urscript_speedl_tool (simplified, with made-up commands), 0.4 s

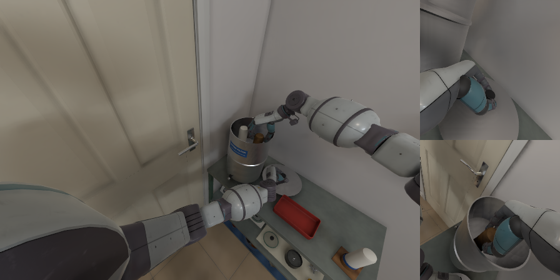R 259 535 616, 0 100 1, -89 0 45, 41, tips 22 27 153, 29 88 155, 5 88 154. L 456 813 569, 82 54 20, 23 1 -97, 11, tips 22 -36 153, 23 -80 154, 9 -56 78. Base. Camera 855, 0 67 74, 100 0 0

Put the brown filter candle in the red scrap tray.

right: speedl(in_tool([-0.003, -0.003, -0.007, 0.00, -0.01, -1.62]), a=5)
right: rq_move(199)
right: set_thumb([0.000, 0.000, 0.000])
right: set_index([0.000, 0.000, 0.000])
right: set_middle([0.000, 0.000, 0.000])
left: speedl(in_tool([0.000, 0.000, 0.000, 0.00, 0.00, 0.00]), a=5)
left: rq_move(255)
left: set_thumb([0.000, 0.000, 0.000])
left: set_index([0.000, 0.000, 0.000])
left: set_middle([0.000, 0.000, 0.000])
set_base([0.000, 0.000, 0.000])
